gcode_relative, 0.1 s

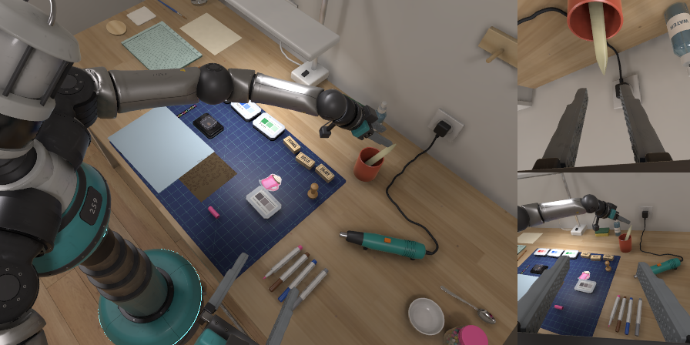R 409 -136 416, 36 87 -34, 85 -45 -26, 80. L 707 323 178, 73 15 -66, -21 98 -1, 38. Camera 406 -288 975, -3 52 -86, 100 5 0

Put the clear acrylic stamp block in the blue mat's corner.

T2 G91 G1 X-11.0 Y0.5 Z-0.6 A-2.5 B-0.1 C1.5 S65.6
